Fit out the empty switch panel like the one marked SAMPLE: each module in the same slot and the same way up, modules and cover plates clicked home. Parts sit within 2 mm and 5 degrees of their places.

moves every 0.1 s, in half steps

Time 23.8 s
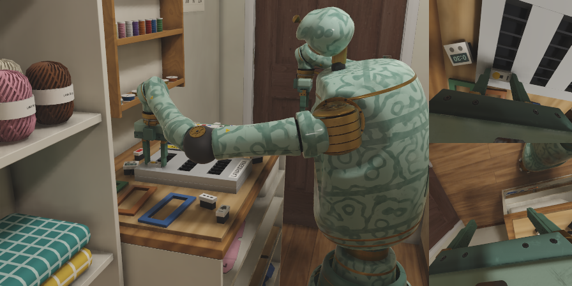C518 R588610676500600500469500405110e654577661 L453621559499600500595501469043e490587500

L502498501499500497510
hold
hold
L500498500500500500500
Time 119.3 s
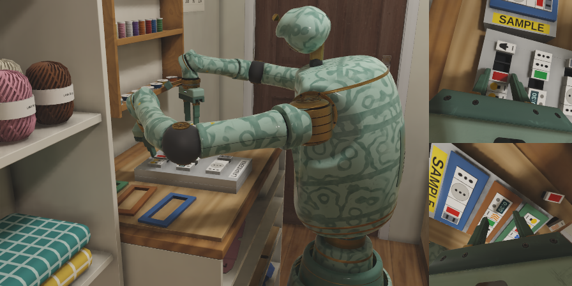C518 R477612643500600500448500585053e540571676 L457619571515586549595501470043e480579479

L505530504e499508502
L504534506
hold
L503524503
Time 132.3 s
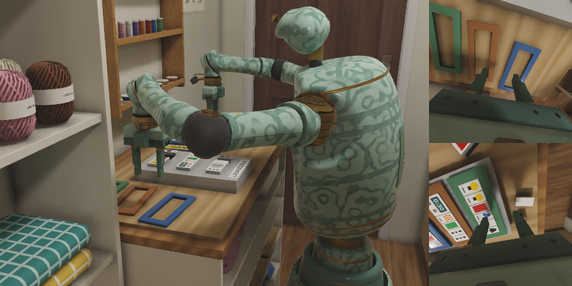C518 R497615673500600499536500593053e565572691 L455612514500600500595500470053e493566454

R518506595502540501500
R513502567502528501500
R507500540502516501500
R504500517
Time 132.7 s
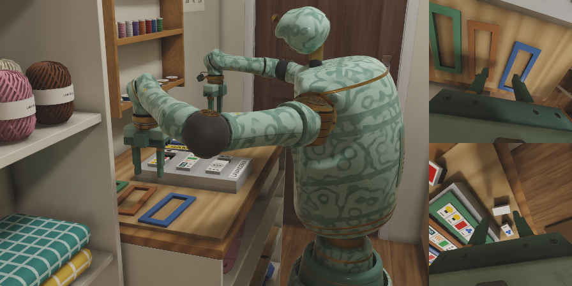C518 R500616686500600500553500585053e571572693 L455612514500600500595500470053e493566454

R500500504500502500500
hold
R501498498
R501502498
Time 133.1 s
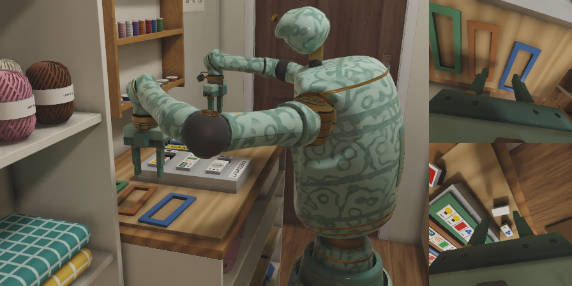C518 R500616686500600500553500585053e571572693 L455612514500600500595500470053e493566454

R503518499
R503536497
R503544499
R503540499
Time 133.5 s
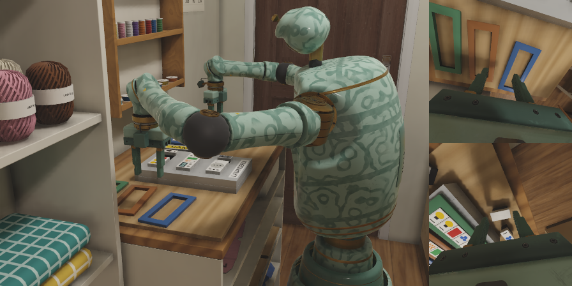C518 R500624686500600500553500585053e572575693 L455612514500600500595500470053e493566454

R503528499
R501516498502502501460
R500506500502502501460
R500502500500500500490
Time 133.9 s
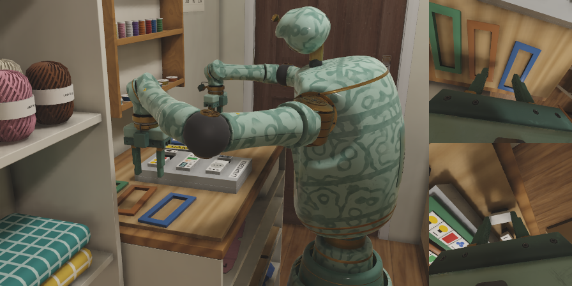C518 R500626686500600500554500584043e572577693 L455612514500600500595500470053e493566454

R500502500498500499490
R500500500500500500490
R500484500
R500462500
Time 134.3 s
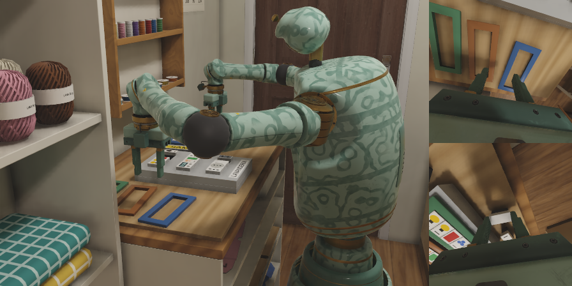C518 R500624686500600500554500584042e572576693 L455612514500600500595500470053e493566454

R502442501
R502438496
R495450482500506500500
R485466463501514498500
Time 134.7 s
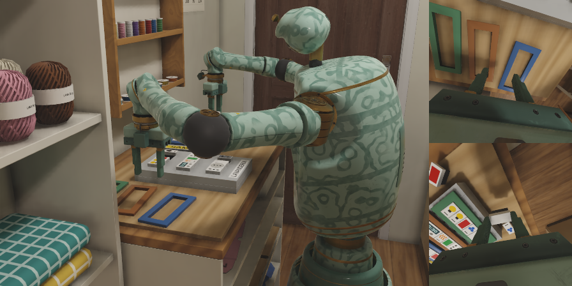C518 R499613684500600500556500583042e571572693 L455612514500600500595500470053e493566454

R477478433501524498500
R466482407500532500500
R460488391500540500500
R458492381498542499500
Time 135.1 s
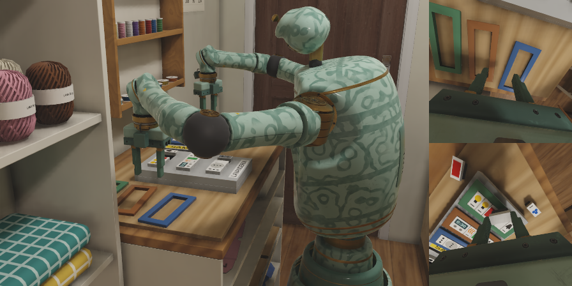C518 R491610664500600501575499566042e561567689 L455612514500600500595500470053e493566454

R457494379498544499500
R457494379500544500500
R457494379500544500500
R457496379500544500500
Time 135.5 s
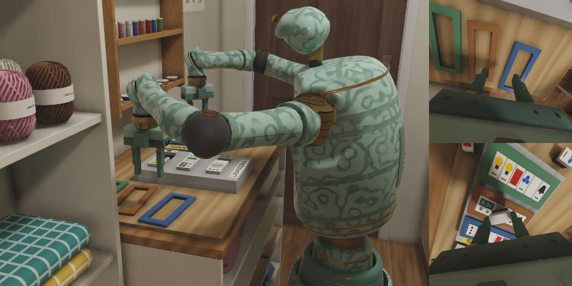C518 R482609638501600501592499539042e544562678 L455612514500600500595500470053e493566454

R457498379499546502500
R457502379499546502500e431472418
R454502380499544502500
R454504380500544500500
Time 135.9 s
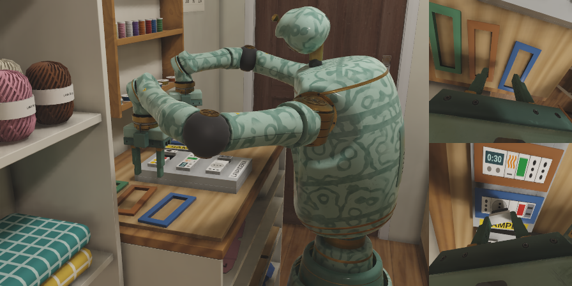C518 R472610613501600501600499508042e530556661 L455612514500600500595500470053e493566454

R455504378498544499500
R456506381499544502500
R462506392499540502500
R467506409499534502500
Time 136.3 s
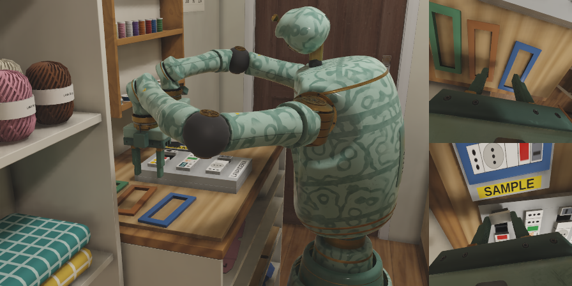C518 R463611589501600500597499477042e519555638 L455612514500600500595500470053e493566454

R475504437499524502500
R485502463499514502500
R494500484
hold
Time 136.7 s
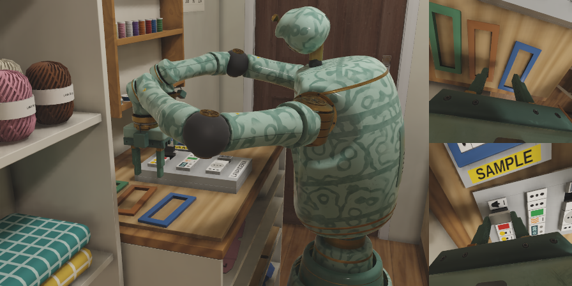C518 R460612582500600500595500469042e517556627 L455612514500600500595500470053e493566454

hold
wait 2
R501506498500502500500
R497514497501502503500
R497518497
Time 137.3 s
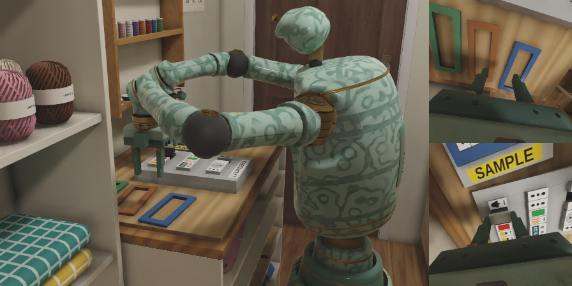C518 R460613582499600500595501468042e516556627 L455612514500600500595500470053e493566454

R501516498
R503516499
R502516501
R500520500
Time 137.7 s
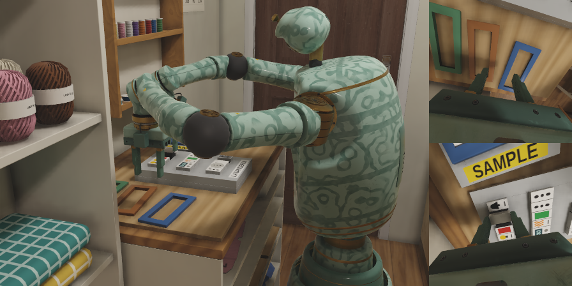C518 R460617581499600501595501468043e516559627 L455612514500600500595500470053e493566454

R500526500
R503530499
R503534499e497512501
R500534500 L500500500
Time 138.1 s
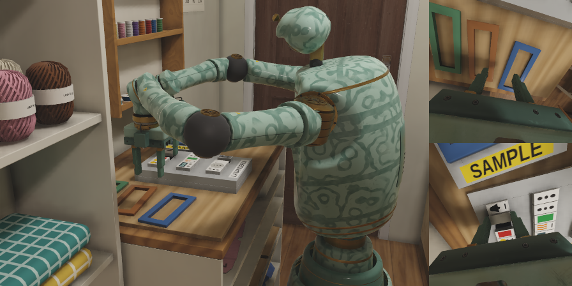C518 R460620582498600501595502468042e516560628 L456612514500600500595500470053e493566454

R500538500
hold
R500526500
R500516500
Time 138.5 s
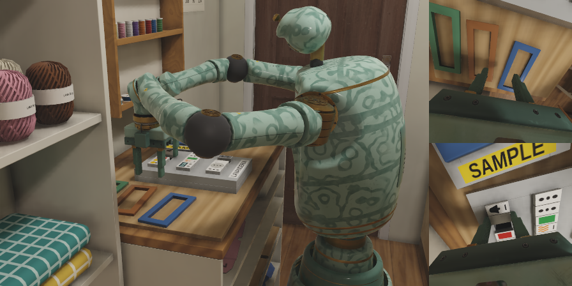C518 R460621582498600501595502468043e516560627 L456612514500600500595500470053e493566454

R500506500
R500502500
hold
hold
hold
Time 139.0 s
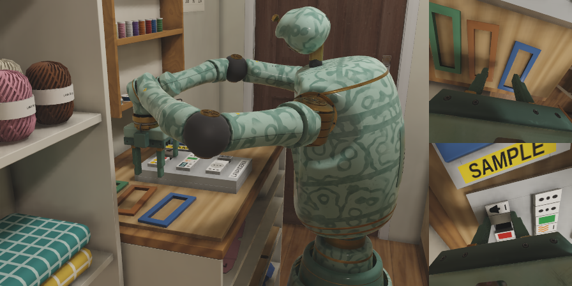C518 R460621582498600501595502468042e516560628 L455612514500600500595500470053e493566454

R500500500501500498510
R500496500
R503486499
R504474502
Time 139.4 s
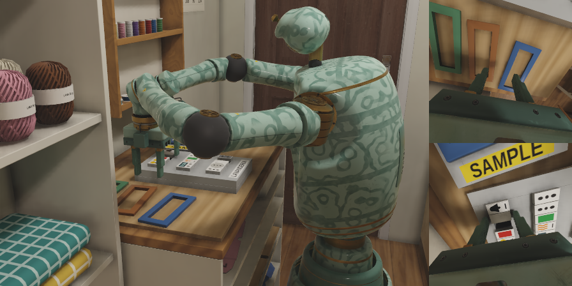C518 R460620581499600501595501468052e516560627 L455612514500600500595500470053e493566454

R508474512498510499500
R516480524498524499500
R527486544497542501500
R535488561497556501500
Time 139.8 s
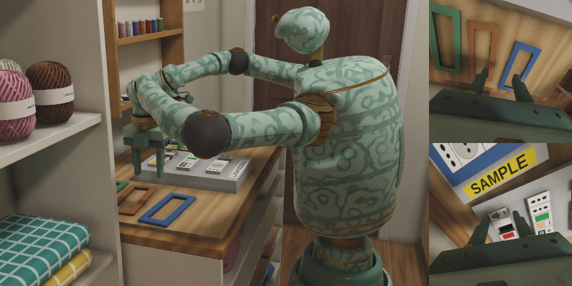C518 R464616588498600499586501448053e518555634 L455612514500600500595500470053e493566454

R541490572497566501500e537458579
R545492578497572501500e543456577
R547492582497574503500e551454579
R547494582497576503500
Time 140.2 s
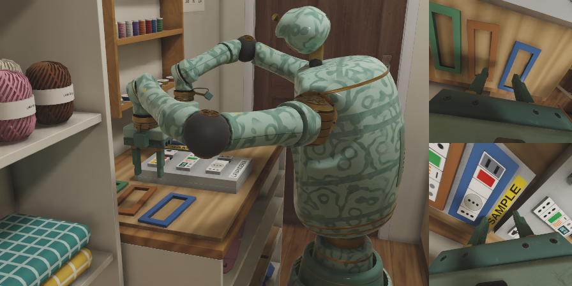C518 R473614604495600498549501413053e527546651 L455612514500600500595500470053e494566454

R547496583498576504500
R547496583499576502500
R547496582501574503500
R546496581501574503500
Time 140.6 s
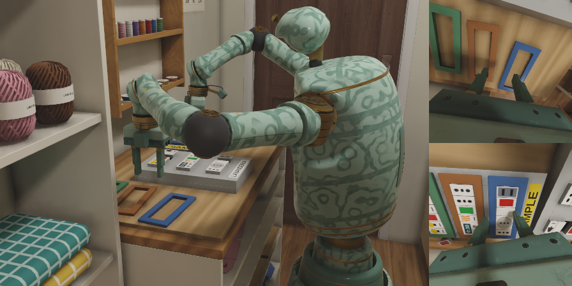C518 R482614622491600501496501400053e539539663 L455612514500600500595500470053e494566454

R545496583502574505500e560484548
R547498583503574503500e559502554
R547500583503576503500e558512553
R547500583503576503500e558518552
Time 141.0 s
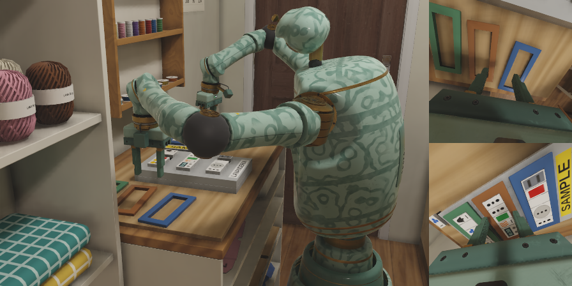C518 R492614639489599507444500417053e552538674 L455612514500600500595500470053e494566454

R547500583506574502500e557524549
R547502583506574502500e557526544
R547504583506574502500e554534541
R548504584506574501500e556532537
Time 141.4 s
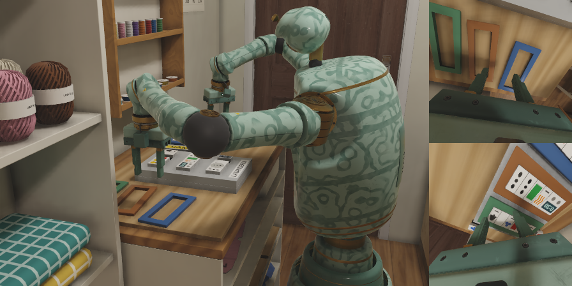C518 R502614657493599514409499458053e565544684 L455612514500600500595500470053e494566454

R548504584506574501500
R547504582506574501500e551516522
R545504572507566499500e542518518
R538504562505556498500
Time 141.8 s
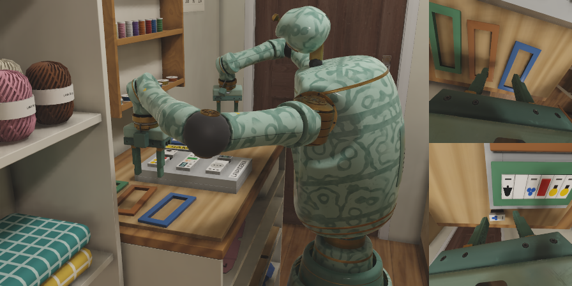C518 R511615671500598519400500502053e576548690 L455612514500600500595500470053e494566454

R527502544504540500500
R517500527503524499500
R508498512503510499500
hold
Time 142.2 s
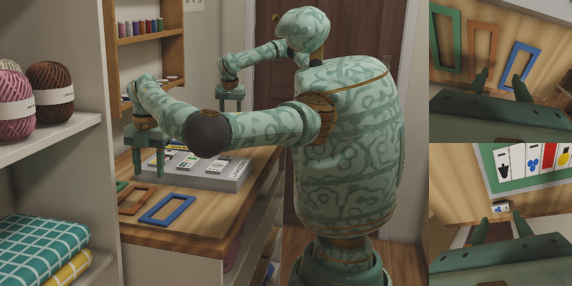C518 R515616678504598520403500522052e579549691 L455612514500600500595500470053e494566454

hold
R499520502500502500500
R500540504
R500546504
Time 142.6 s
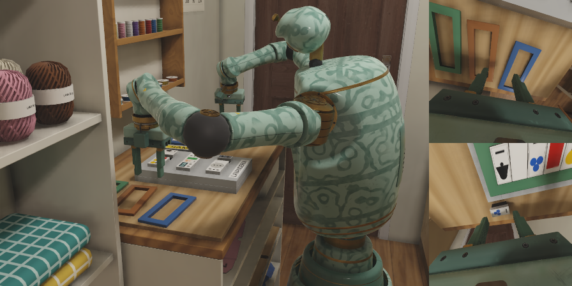C518 R515621678505598520403500523052e579551691 L455612514500600500595500470053e494566454

R502538501500500500500
R503526499
R501516498500500500460e500514504
R500508500500500500460e498514504
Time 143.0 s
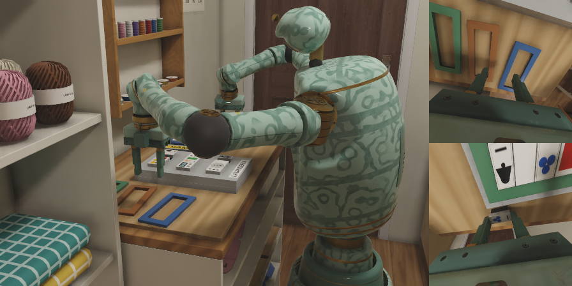C518 R515626678505598520403500523043e577554692 L455612514500600500595500470053e494566454

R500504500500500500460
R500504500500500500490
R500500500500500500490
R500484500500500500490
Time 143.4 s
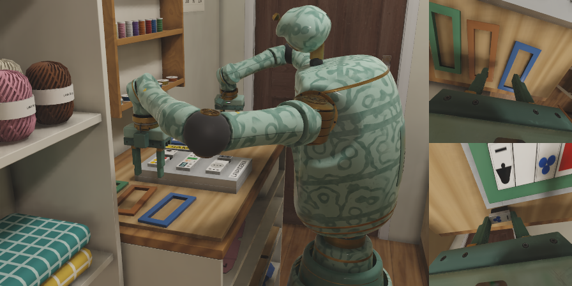C518 R515626678505598520403500523043e577554692 L455612514500600500595500470053e494566454

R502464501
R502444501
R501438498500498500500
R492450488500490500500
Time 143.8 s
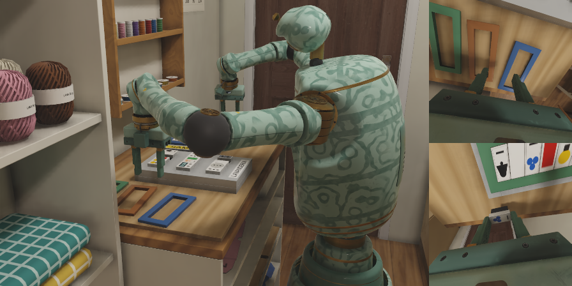C518 R515615678504598520402500522043e579551691 L455612514500600500595500470053e494566454

R485466474500478500500
R472480453500460500500
R463486436500444500500
R455490424500432500500
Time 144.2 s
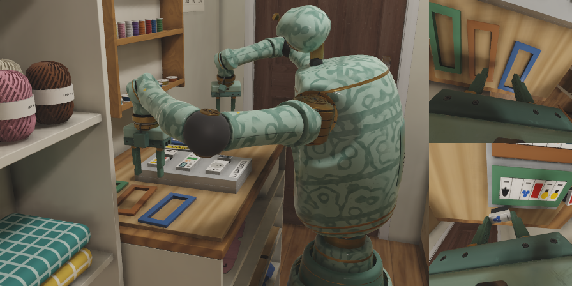C518 R508611667498598521401500490043e574548689 L455612514500600500595500470053e494566454

R453492418497428501500
R452494414497426501500
R451494413497426501500
R451496413499424502500
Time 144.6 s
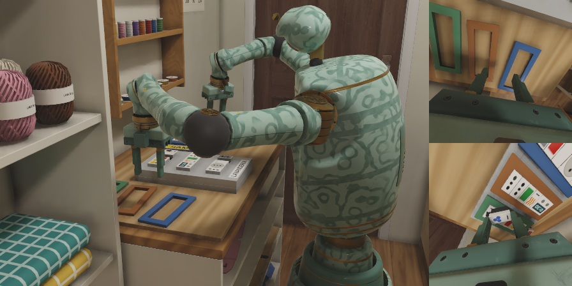C518 R497609649488598517420501440042e562547685 L455612514500600500595500470053e494566454

R451496413499424502500
R451496411497426501500
R451496411497426501500
R451498411497424501500
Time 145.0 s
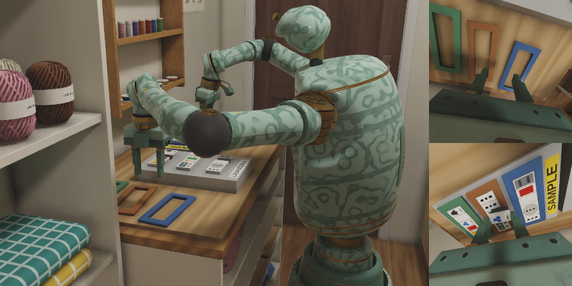C518 R487609631481598508463500407042e550549678 L455612514500600500595500470053e494566454

R451500411499424502500
R453500412499426502500
R453500412497426501500
R455502413497426501500
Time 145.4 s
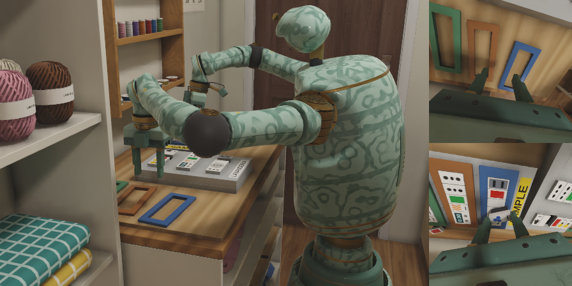C518 R477609612481598497517500401042e537555669 L455612514500600500595500470053e494566454

R455504413498424504500
R453502412498424504500
R453502412499426502500
R455504413499426502500
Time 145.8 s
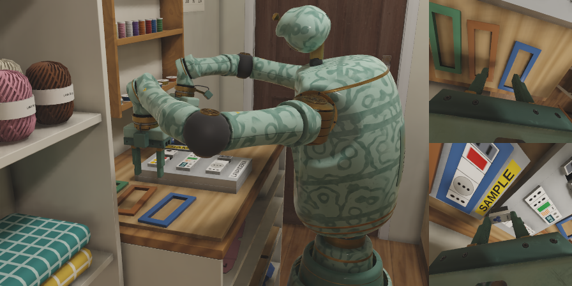C518 R467610594485598487566500425042e525562656 L455612514500600500595500470053e494566454

R456506415497426501500
R461506424497434501500
R467504435498444504500
R478502456498460504500
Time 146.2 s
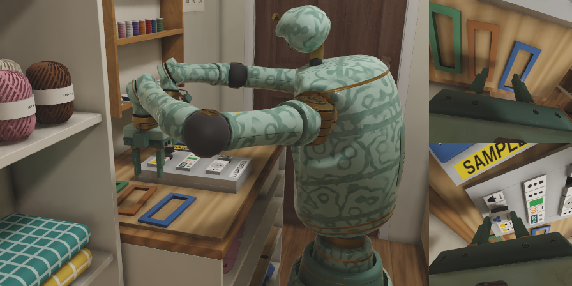C518 R459611578493598481592499462042e517568639 L455612514500600500595500470053e494566454

R487502475499476502500
R493500491
hold
R500498500
hold
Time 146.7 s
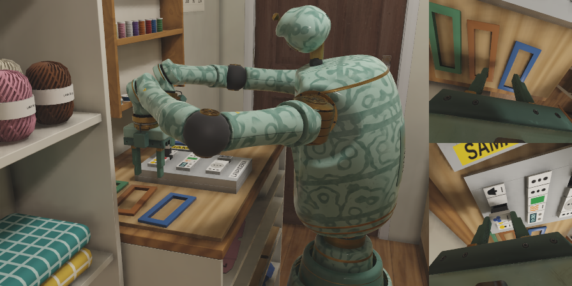C518 R458611576494598480595500468042e516569634 L455612514500600500595500470053e494566454

R502500501
R502506501501500503500
R500514500
R500518500
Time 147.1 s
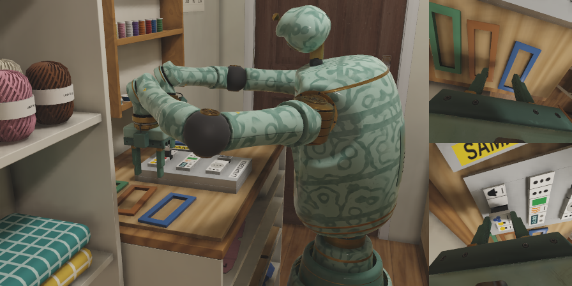C518 R458614576493598480595501468042e516570634 L455612514500600500595500470053e494566454

R501516498
R503516499
R502516501
R502520501
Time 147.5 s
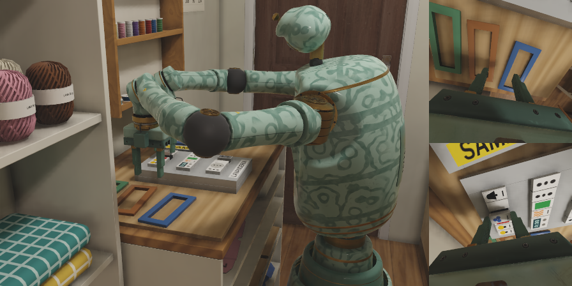C518 R458617576493598480595501468043e516572634 L455612514500600500595500470053e494566454

R501524498
R501530498
R501534498
R501532498
